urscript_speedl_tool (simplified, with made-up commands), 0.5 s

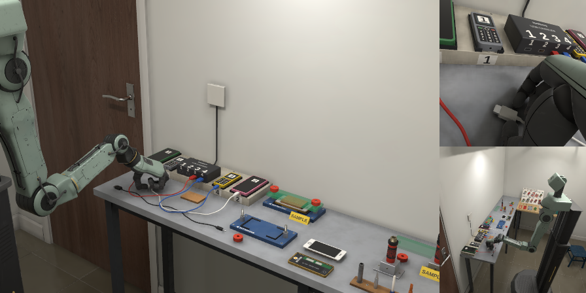R -251 928 1827, -6 98 21, 96 0 27, 12, tips 22 34 129, 24 79 130, 8 52 89, -13 48 80. Base. Camera 1728, 0 38 92, 100 0 0

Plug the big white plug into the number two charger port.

speedl(in_tool([-0.002, 0.000, 0.009, 0.00, 0.00, 0.00]), a=5)
rq_move(232)
set_thumb([0.000, 0.006, 0.001])
set_index([0.000, -0.005, 0.002])
set_middle([0.000, 0.000, 0.000])
set_ring([0.000, 0.000, 0.000])
set_base([0.000, 0.000, 0.000])
